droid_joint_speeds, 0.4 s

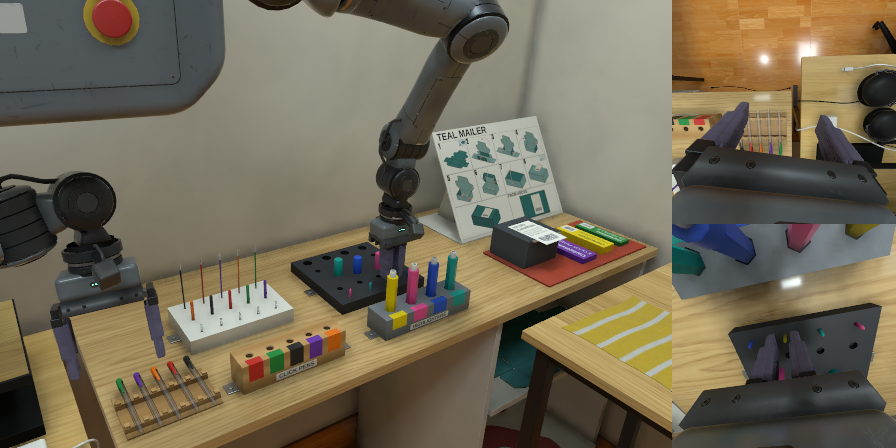R joints 14 80 -67 87 -37 -7 81, 241 -571 55, 0 0 -100, -16 99 0, 19. L joints -25 21 -68 126 -10 -100 76, -11 -13 170, -24 -6 -97, 4 100 -7, 94. Torso joints 587. Base. Camera -661 -22 624, 83 -38 -40, -41 -91 2

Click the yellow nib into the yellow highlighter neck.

[0.00, -0.06, 0.00, -0.08, 0.00, -0.01, -0.03, 0.79, 0.00, 0.00, 0.00, 0.00, 0.00, 0.00, 0.00, 0.00, 0.000, 0.000, 0.000, 0.000]
